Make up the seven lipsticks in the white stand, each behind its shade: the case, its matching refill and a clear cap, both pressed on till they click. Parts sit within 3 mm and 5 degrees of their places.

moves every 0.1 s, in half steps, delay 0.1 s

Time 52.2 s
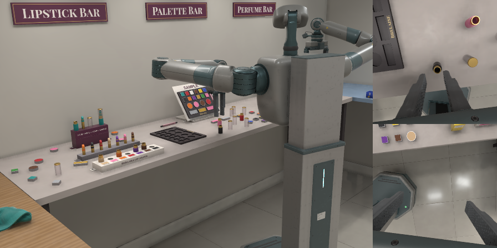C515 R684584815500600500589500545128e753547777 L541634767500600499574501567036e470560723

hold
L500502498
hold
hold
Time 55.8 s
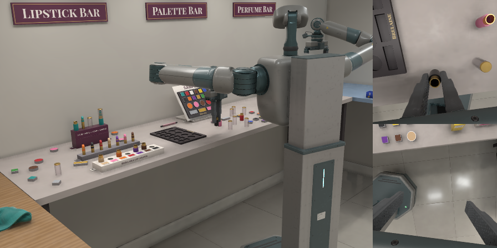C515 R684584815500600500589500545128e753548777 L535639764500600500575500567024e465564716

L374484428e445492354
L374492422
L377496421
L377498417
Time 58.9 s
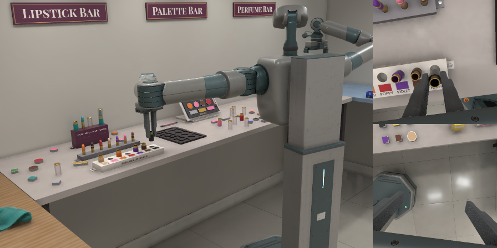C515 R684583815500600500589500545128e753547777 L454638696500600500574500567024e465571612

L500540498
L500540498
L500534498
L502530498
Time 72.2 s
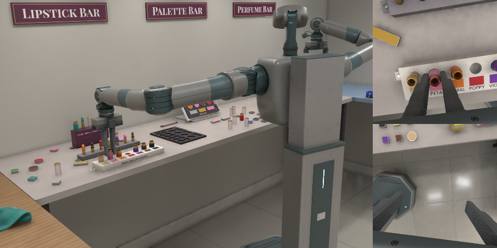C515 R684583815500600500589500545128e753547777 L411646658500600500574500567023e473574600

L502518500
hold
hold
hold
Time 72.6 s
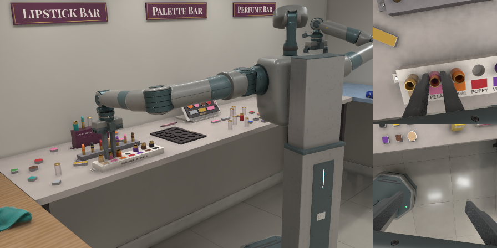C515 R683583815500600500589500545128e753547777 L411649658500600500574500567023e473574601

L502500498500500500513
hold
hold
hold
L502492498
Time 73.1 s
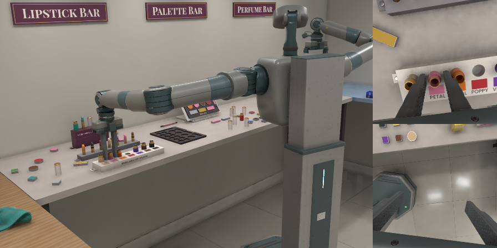C515 R683583815500600500589500545128e753547777 L411650658500600500574500567036e473574601

L502470498
L500442502e498504504
L492414517e488502517
L484402536
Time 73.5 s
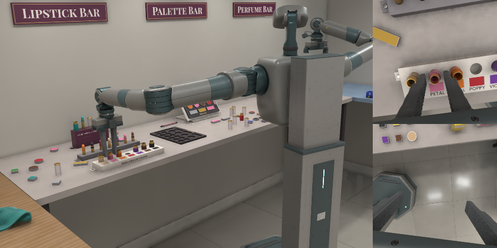C515 R683583814500600500589500545128e753547777 L411645658500600500574500567036e473574600

L469418571
L464444602
L464470629
L475486642
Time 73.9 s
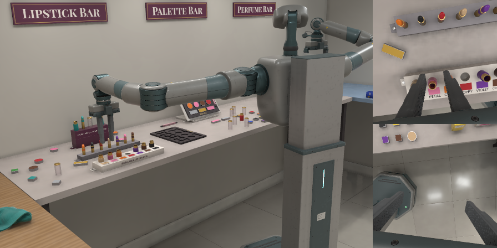C515 R684583814500600500589500545128e753547777 L406633670500600500574500567036e468572608

L493494646
L509496646
L524496638
L533498627
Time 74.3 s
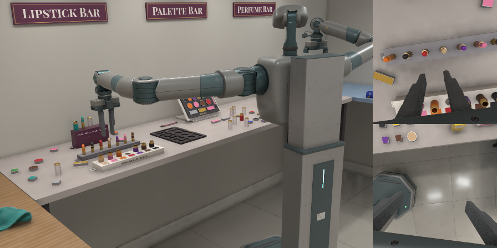C515 R683583815500600500589500545128e753547777 L404632693500600499574500567036e459569626

L536498603
L535498577
L525498545
hold
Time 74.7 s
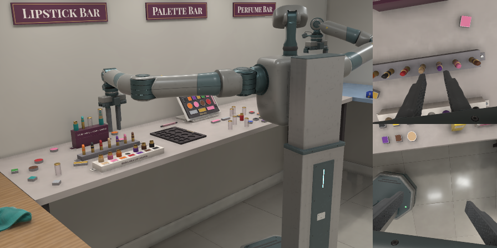C515 R684583815500600500589500545128e753547777 L409632709500600499574501567036e455568637

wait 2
L502498500
hold
L502502500
L500520500
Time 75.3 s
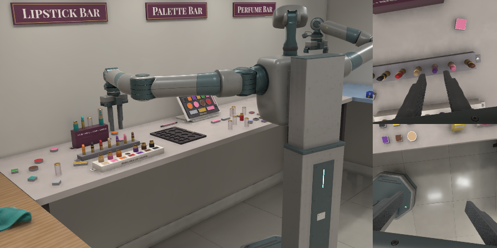C515 R684583815500600500589500545128e753548777 L410632711500600500574500567036e455568639

L500542500
Re498498502 L500562498e500504504
L500572498
L500564498
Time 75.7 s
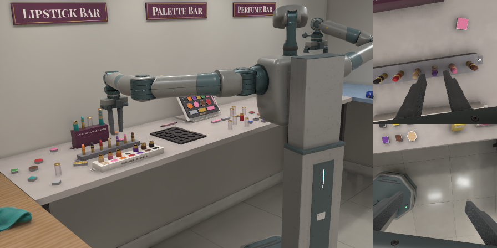C515 R684583815500600500589500545128e753548777 L410637711500600500574500567036e455569639

L500550498
L502530498
hold
hold
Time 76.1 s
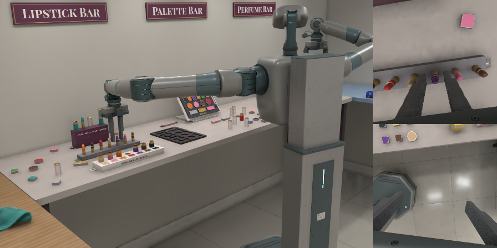C515 R684583815500600500589500545128e753548777 L410646711500600499574500567036e455569640

hold
hold
L500498498500500500464
hold
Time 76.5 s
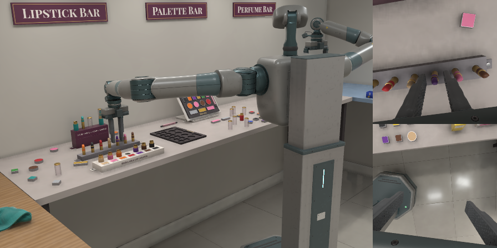C515 R684583815500600500589500545128e753548777 L410647711500600500574500567036e455570639

hold
L502498500
L502492500
L502470500
L502438498
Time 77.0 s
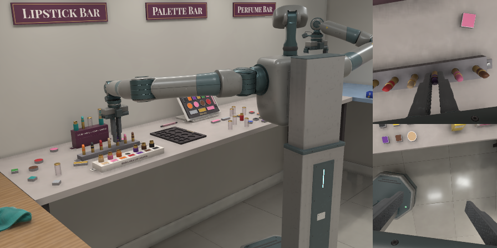C515 R684583815500600500589500545128e753548777 L410647711500600500574500567013e455570640

L505402495
L514378486
L537390458
L563416427
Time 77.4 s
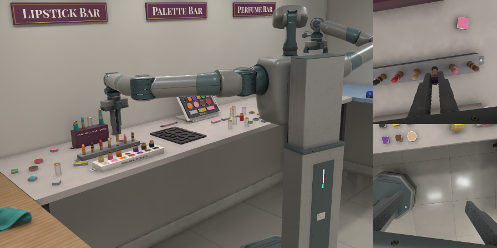C515 R683583815500600500589500545128e753548777 L410635711500600500575500567013e455568638

L586450402
L596474389
L598490389
L593500396e556526390
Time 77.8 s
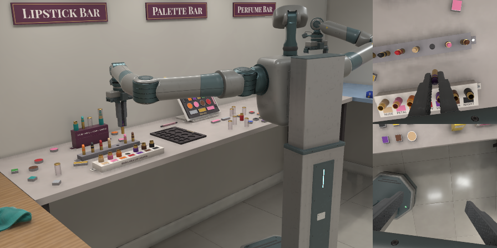C515 R684583814500600500589500545128e753548777 L421624698499600500574501567013e460569623

L579508415e549526413
L560512435
L537512460
L521508478
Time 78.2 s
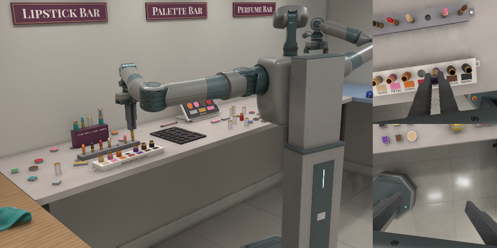C515 R684583814500600500589500545128e753547777 L434625684499600500574501567013e468573607

hold
hold
hold
hold
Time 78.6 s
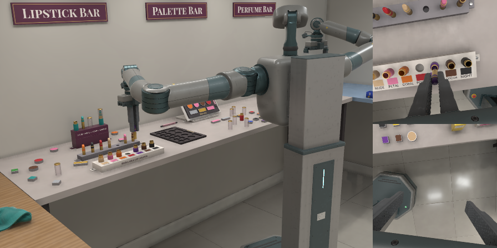C515 R684583815500600500589500545128e753547777 L436626681500600500574500567013e470573605

hold
hold
L500498496
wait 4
L500516500
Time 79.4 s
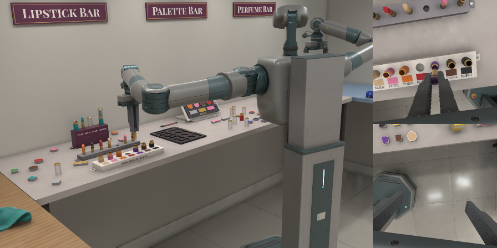C515 R684583815500600500589500545128e753547777 L436626681500600500574500567013e470573605

L500532500
L500542498
L502540498
L502538498
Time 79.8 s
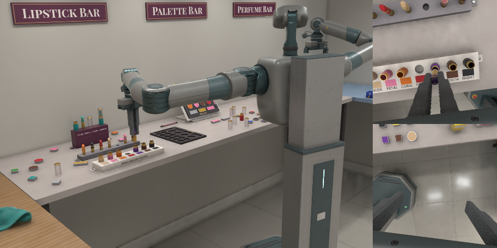C515 R684583815500600500589500545128e753547777 L436631681500600499574500567013e470573605

L502536498
L502540498
L500542498500500502500
L500538498
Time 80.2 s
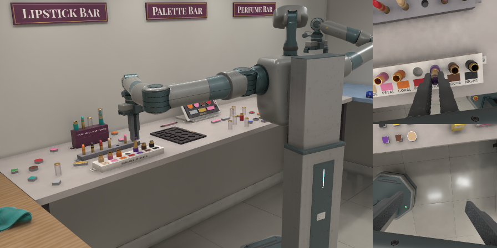C515 R684583815500600500589500545128e753547777 L436637681500600499574500567013e471573604

L500530498
L502518498
hold
hold
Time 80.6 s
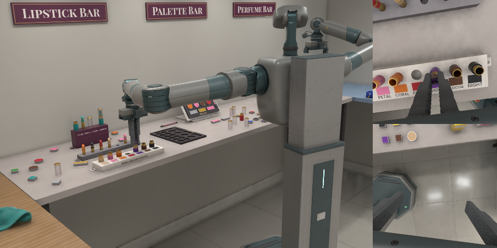C515 R684583815500600500589500545128e753547777 L436642681499600499574501567013e471573604

hold
L502500498500500498510
L502496498500500498506
L500482498
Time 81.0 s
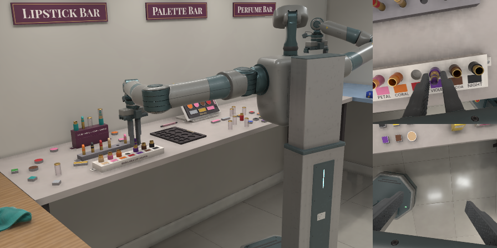C515 R684583815500600500589500545128e753547777 L436642681500600499574501567023e471573604

L500470498
L502470498
hold
hold
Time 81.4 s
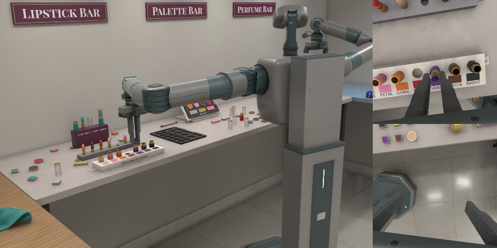C515 R684583815500600500589500545128e753547777 L436639681500600499574500567019e471573604

hold
hold
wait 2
L500498498500500500493
hold
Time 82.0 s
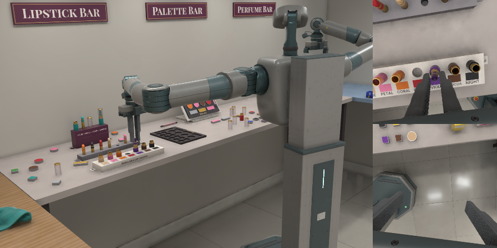C515 R684583815500600500589500545128e753547777 L436638681500600499574500567019e471573604

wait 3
L502500500
L502506500
L502514498e500506502
L502520498e500506500
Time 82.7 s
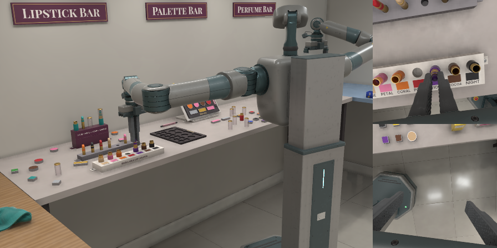C515 R684583815500600500589500545128e753547777 L436638681500600499574500567012e471573604

L502526496e500508502
L500530496
L500530496500500500500
L500522496
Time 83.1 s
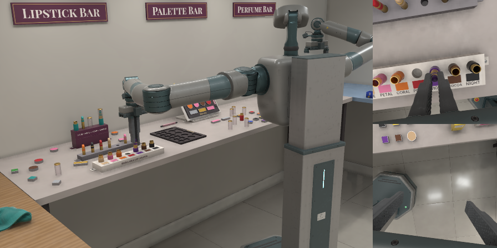C515 R684584815500600500589500545128e753547777 L436639681499600500574501567012e471574604

L500510496
L500504496
L500502496
hold
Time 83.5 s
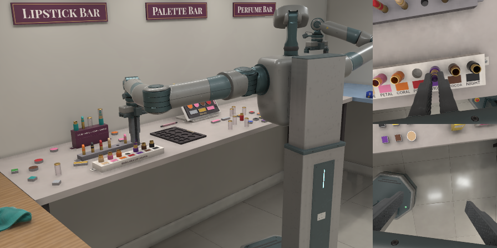C515 R684584815500600500589500545128e753547777 L436639681499600499574501567012e471574604

hold
hold
hold
L502502498500500500524
hold
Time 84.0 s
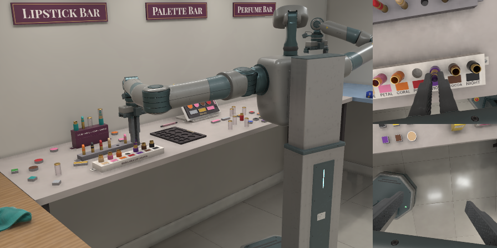C515 R684583815500600500589500545128e753547777 L436639681499600499574501567012e471574604

hold
hold
L500486498
L500462498
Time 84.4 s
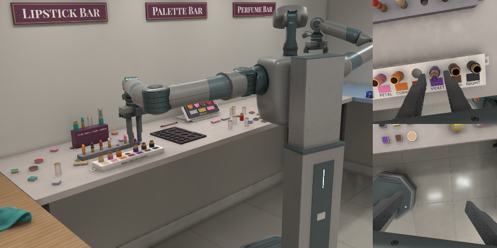C515 R684583815500600500589500545128e753547777 L436639681500600499574501567036e471574604

L491440511
L474428533
L457434559
L446450584
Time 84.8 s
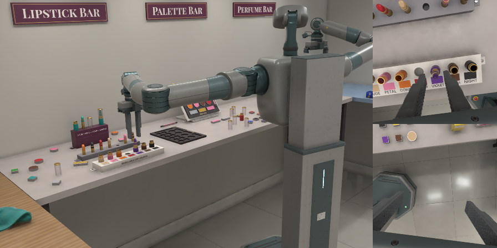C515 R684583814500600500589500545128e753547777 L435632683499600500574501567036e470573606

L445470602
L454484615
L467492621
L485498625
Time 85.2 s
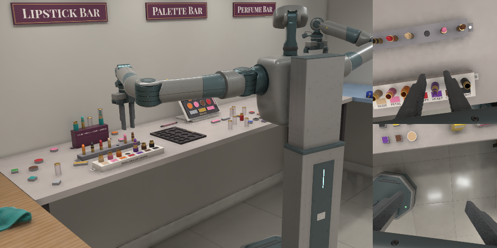C515 R683583815500600500589500545128e753547777 L426626697500600499574500567036e461569621

L501506623502500500500e469480609
L514516617
L519524597
L518532569
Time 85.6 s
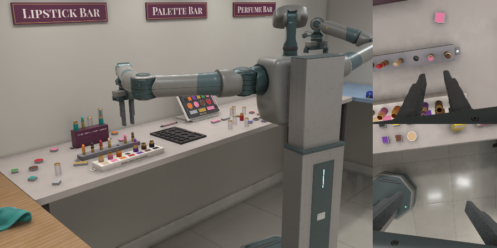C515 R684583815500600500589500545128e753547777 L425627717500600499574500567036e455566638

L513530540
L508520519
hold
hold
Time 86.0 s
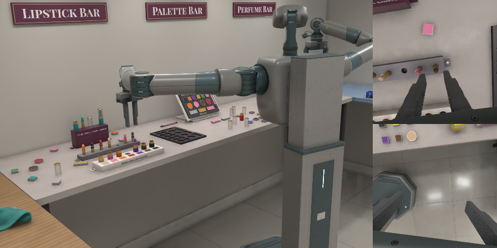C515 R684583815500600500589500545128e753548777 L427632726500600500574500567036e454566645

hold
hold
L502518498
L502540498
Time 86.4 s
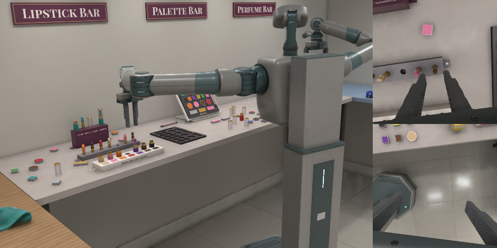C515 R684583815500600500589500545128e753547777 L427632726500600500574500567036e454566645

L502564498
L500572498
L500566500
L500550500
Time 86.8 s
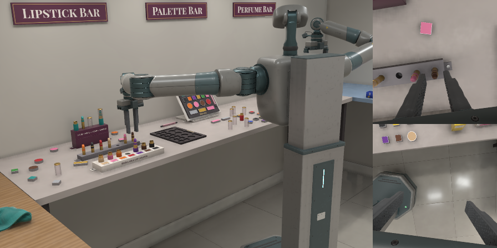C515 R684583815500600500589500545128e753547777 L427642726500600500574500567036e453568646

L502530498
hold
hold
hold
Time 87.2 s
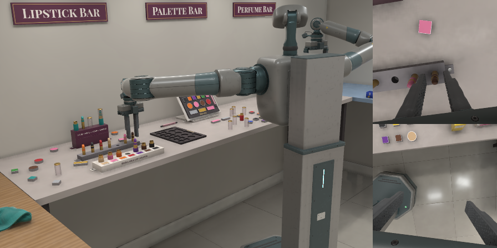C515 R684583815500600500589500545128e753547777 L427647726500600500574500567036e453570646

hold
L500498500500500500464
hold
hold
hold
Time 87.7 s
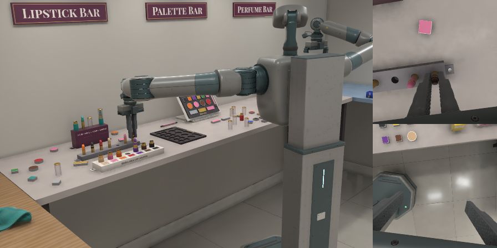C515 R684583815500600500589500545128e753547777 L427647726500600500574500567013e453570646

L502484498
L502462498
L502430498
L502402498e502474500
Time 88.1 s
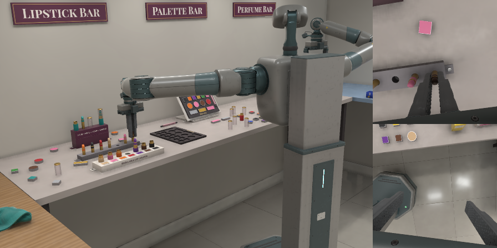C515 R684583815500600500589500545128e753547777 L427645726500600500574500567013e453569646

L508392483
L521400456
L535424424
L546450399
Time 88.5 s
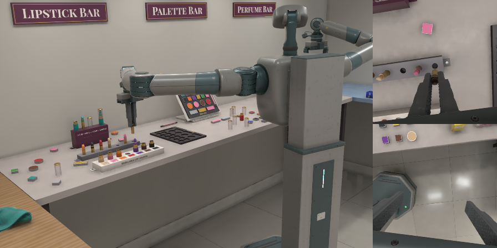C515 R684583815500600500589500545128e753548777 L428630725500600500574500567013e454566643

L554474386
L556488382
L556498384
L556502388
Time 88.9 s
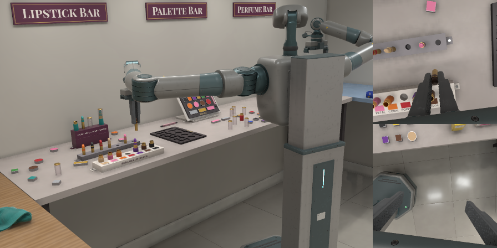C515 R684583814500600500589500545128e753548777 L435624708499600500574500567013e459568627

L548506401e545524411
L540510422e538524432
L527510447
L516508470
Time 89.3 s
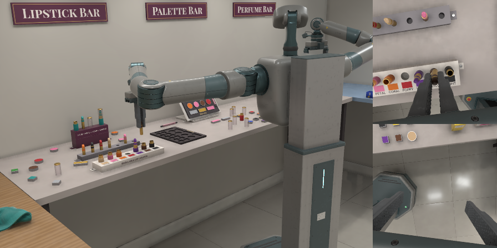C515 R684583814500600500589500545128e753548777 L443625692500600500574500567013e466571611

hold
hold
hold
hold
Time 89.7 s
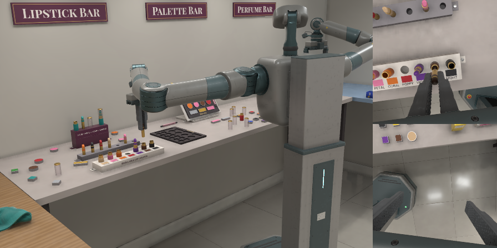C515 R684583815500600500589500545128e753547777 L445626689500600500574500567013e468573608

L500514498
L500530498500500502500
L500540498
L502540498
L502538498
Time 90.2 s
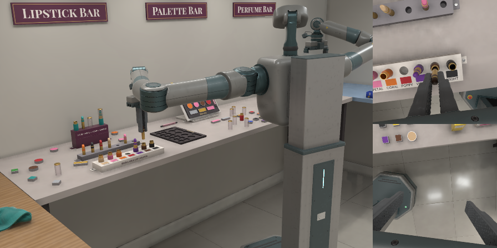C515 R684583815500600500589500545128e753547777 L445630689500600500574501567013e468573608

L502536498
L500540498
L500542498
L500538498
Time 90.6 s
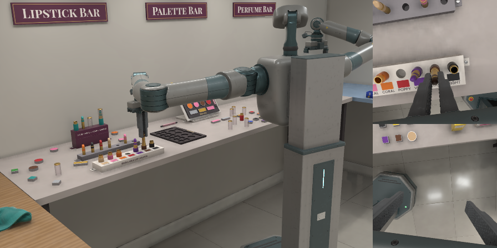C515 R684583815500600500589500545128e753547777 L445636689500600499574501567013e468573607

L502530498
L502518498
hold
hold
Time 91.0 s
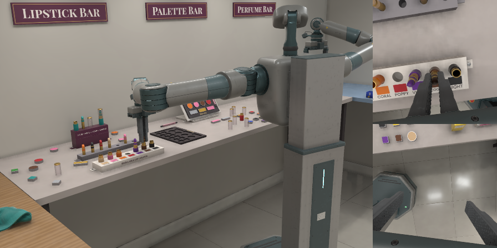C515 R684583815500600500589500545128e753547777 L445642689500600499574501567013e468573607

hold
L500498498500500500510
L502494498500500500506
L502482498
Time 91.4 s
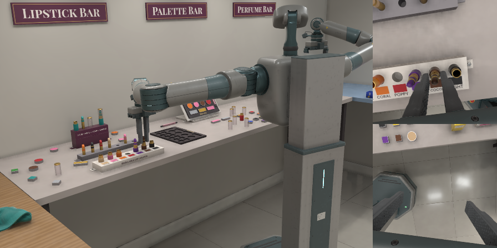C515 R684583815500600500589500545128e753547777 L445642689499600499574501567021e468573607

L502470498
L502472498
hold
hold
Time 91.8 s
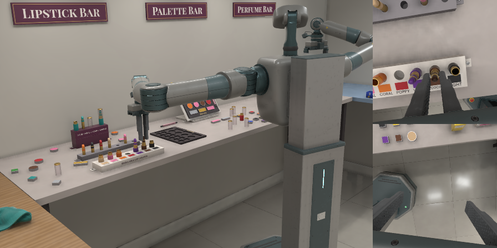C515 R684583815500600500589500545128e753547777 L445638689499600500574501567019e469573607

hold
hold
L500498498500500500493
hold
hold
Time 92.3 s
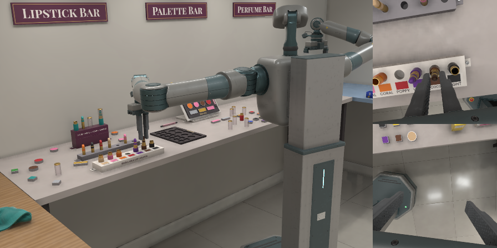C515 R684583815500600500589500545128e753547777 L445638689499600500574501567012e468572607

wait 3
L502502498
L502508498
L502516498
L502522498
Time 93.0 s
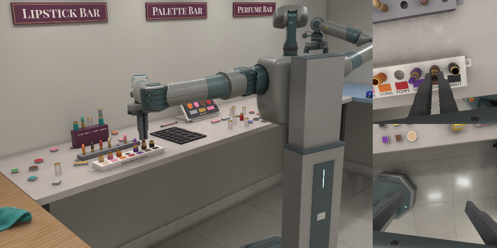C515 R684583815500600500589500545128e753547777 L445639689499600499574501567012e468572607

L502528498
L500530498
L500526498
L500516498
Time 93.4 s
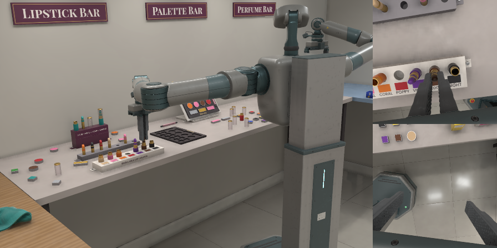C515 R684584815500600500589500545128e753547777 L445639689498600500574501567012e468572607

L500504498
L500502498
hold
hold
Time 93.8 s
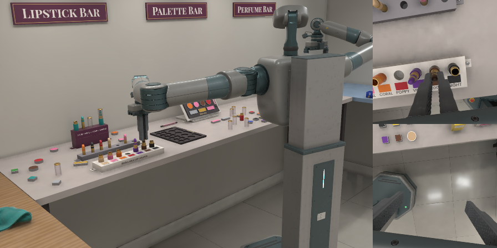C515 R684584815500600500589500545128e753547777 L445639689499600499574501567012e468572607

hold
hold
hold
L500502498500500500524
hold
